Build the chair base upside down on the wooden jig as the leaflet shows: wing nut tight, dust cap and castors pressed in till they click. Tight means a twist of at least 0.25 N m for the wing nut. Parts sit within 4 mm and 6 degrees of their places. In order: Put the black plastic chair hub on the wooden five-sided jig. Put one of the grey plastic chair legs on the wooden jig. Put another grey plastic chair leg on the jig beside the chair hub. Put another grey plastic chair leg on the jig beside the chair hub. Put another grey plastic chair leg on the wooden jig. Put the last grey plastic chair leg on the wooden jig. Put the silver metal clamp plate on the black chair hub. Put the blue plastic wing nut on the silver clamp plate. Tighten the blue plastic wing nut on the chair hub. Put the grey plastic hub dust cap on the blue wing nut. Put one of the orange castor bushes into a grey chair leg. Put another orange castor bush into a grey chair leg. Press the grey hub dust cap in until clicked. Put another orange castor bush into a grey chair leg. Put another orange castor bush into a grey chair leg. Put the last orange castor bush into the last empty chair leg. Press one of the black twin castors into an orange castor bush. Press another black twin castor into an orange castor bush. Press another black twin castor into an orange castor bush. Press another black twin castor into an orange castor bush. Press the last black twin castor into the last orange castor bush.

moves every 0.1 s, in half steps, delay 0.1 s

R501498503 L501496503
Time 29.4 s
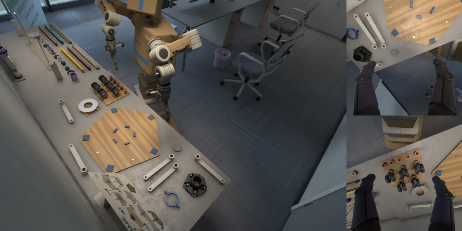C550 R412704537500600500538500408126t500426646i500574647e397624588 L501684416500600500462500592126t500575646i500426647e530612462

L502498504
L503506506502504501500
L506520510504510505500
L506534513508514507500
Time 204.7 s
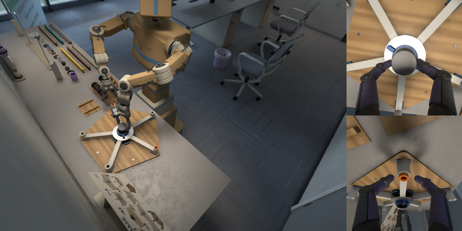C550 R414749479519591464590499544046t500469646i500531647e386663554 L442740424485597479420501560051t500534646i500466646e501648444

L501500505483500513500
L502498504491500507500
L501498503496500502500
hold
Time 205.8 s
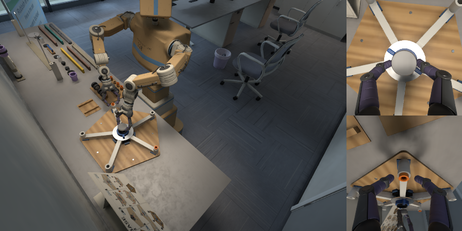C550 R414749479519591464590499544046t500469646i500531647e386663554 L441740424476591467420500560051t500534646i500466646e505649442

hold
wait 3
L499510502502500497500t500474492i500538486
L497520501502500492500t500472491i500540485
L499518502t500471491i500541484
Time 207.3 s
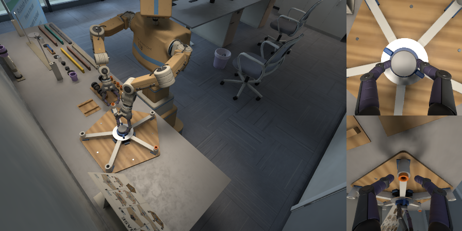C550 R414749479519591463590499544046t500469646i500531647e387663553 L441746424478592468420502560050t500533645i500466646e502652443

L502496501
L502492501
L501490503
L501490503
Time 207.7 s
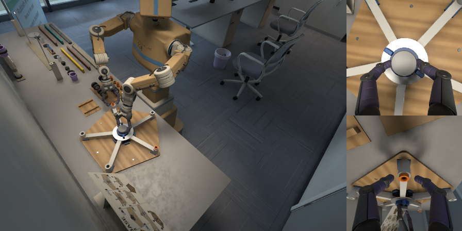C550 R414749479519591464590499544046t500469646i500531647e387663553 L441745424479592468420502560050t500533646i500466646e502652443

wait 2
L501494503500500500500t500485497i500522495
L501496503t500499500i500501500
Lt500502500i500498500
R501498503 Lt500504500i500496500
Lt500510500i500490500
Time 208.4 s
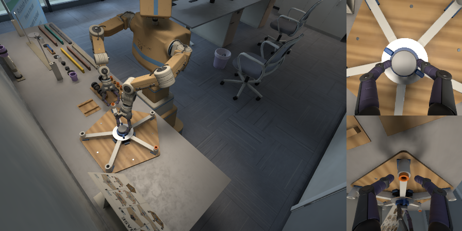C550 R414749479519591463590499544046t500469646i500531647e386663554 L441745424479592468420502560055t500536646i500464647e502652443

Lt500515500i500486500
Lt500510500i500490500
Lt500495500i500504500
R500480504 L501482505t500487500i500512500
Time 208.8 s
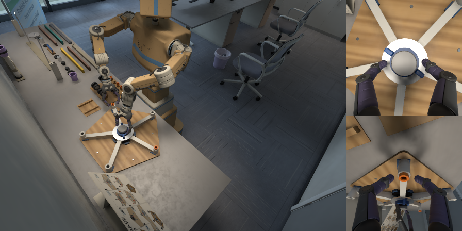C550 R414749479519591464590499544046t500469646i500531647e387663554 L441745424479592468420502560080t500548646i500452647e502652443

R499458506 L499462509t500488500
R494434518502498501500e489448507 L494448534506494501500i500511500
R487414534503496502500e481436521 L488442563515486502500t500492499i500511498
R475408557506494506500e469430537 L480450593522480502500t500498500i500502500
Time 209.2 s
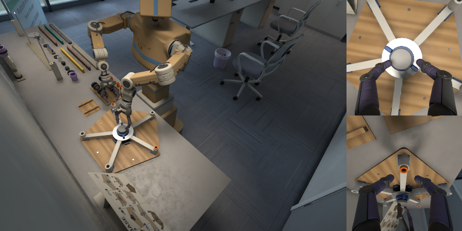C550 R413738481518592464589500545046t500469646i500531647e385657555 L440737428479593471418499557053t500535646i500466647e503648443

R464420581509492508500 L476466611527478502500t500491499i500512498
R454434598509490508500 L474476622530476501500t500500501i500499501
R451448606511488509500 L475484625531474499500
R452462609513486510500 L473488624529474498500
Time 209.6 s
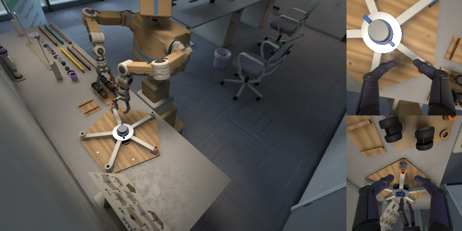C550 R404722499515594470587503550046t500469646i500531647e376642567 L435731452481597487410488541040t500529646i500473646e497644447

R451472610513486510500 L475492620529474498500t500501500
R448476616514486508500 L476496623530474497500
R448482616514486508500e476472584 L476498623529474494500
R448488616514486508500 L476502623529474494500
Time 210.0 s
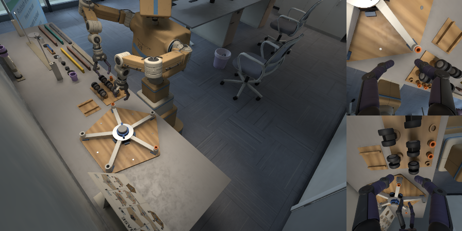C550 R393717523511597479581504559046t500469646i500531647e368635585 L429730479484599504403484519046t500531646i500469647e487646452

R448490616514486508500 L477504621529474494500
R448492616514486508500 L477506621528474491500e452528541
R450496612514486508500 L477510617528474491500e456530539
R451498610514486508500e503490578 L480518613527476490500
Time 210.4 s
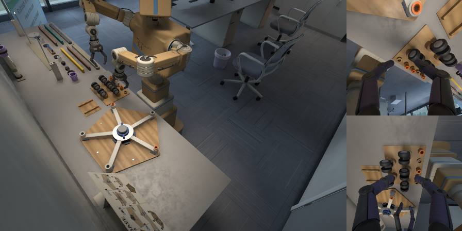C550 R381715548506599487574504567046t500469646i500531647e364632605 L424731507488597521401488496046t500531646i500469647e476651460

R452500609514486508500e507496574 L479526611527476490500
R459504597515488506500e505506563 L484534595521480492500
R466508582513490505500e505506550 L488540572517486494500
R477512558509494505500e506500534 L493540543511490497500
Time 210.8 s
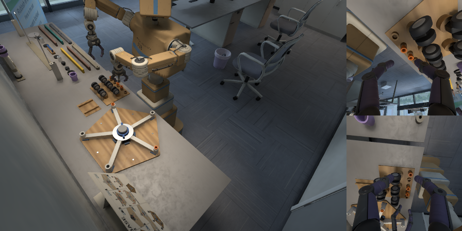C550 R371716570502600497568501574046t500469646i500531647e365632622 L419738529491593536402498479046t500531646i500469647e468661470

R487512534505496503500e504500516 L499534518
R494508518 L503520506502498501500
hold
R503498502502500501500
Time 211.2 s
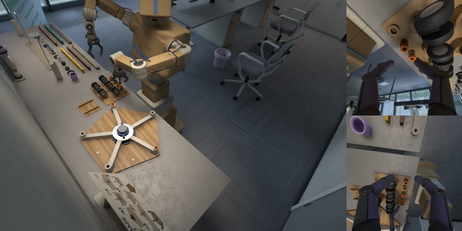C550 R368719577501600499566500576046t500469646i500531647e366633628 L418744534490591539403501475046t500531646i500469647e467668474

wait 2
R503496499
L504498498
L505498496
hold
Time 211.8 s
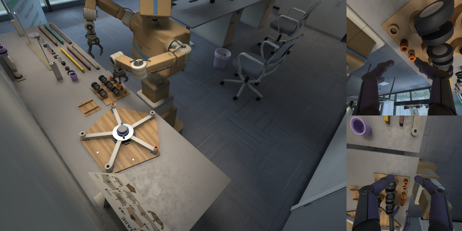C550 R368719577500600500566500576046t500469646i500531647e366633628 L418744534490591539403500475046t500531646i500469647e467668474

hold
hold
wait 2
L502510501t500495500i500505500
L502526501
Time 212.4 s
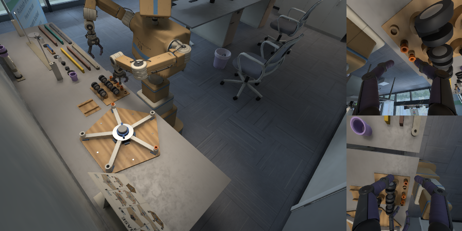C550 R368719577500600500566500576046t500469646i500531647e366633628 L419745533490591539403500475046t500531646i500469647e467668473

L502536501t500494500i500505500
L503540499t500494500i500505500
L503536499t500494500i500505500
L504528500t500494500i500505500
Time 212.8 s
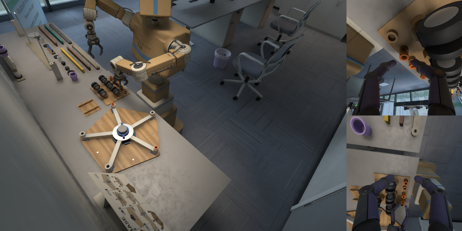C550 R368719577500600500566500576046t500469646i500531647e366633628 L418753533490591539403500475032t500524646i500475647e467672475

L503514499t500494500i500505500
Lt500494500i500505500
Lt500494500i500505500
Lt500498499i500502499
Lt500495497i500507497
